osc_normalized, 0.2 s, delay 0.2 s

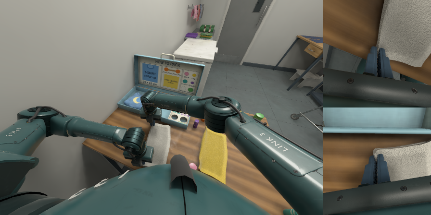R 490 120 26, 7 -1 -100, -1 -100 1, 4. L 272 125 26, 1 0 -100, -1 -100 0, 4. Base. Head 8 45. Camera 110 11 555, 70 10 -71, 14 -99 0

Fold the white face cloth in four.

[-0.001, 0.003, 0.001, 0.007, 0.001, -0.006, 0.66, 0.000, 0.003, 0.000, 0.007, 0.001, -0.006, 0.66, 0.000, 0.000, 0.000, 0.000, 0.000]
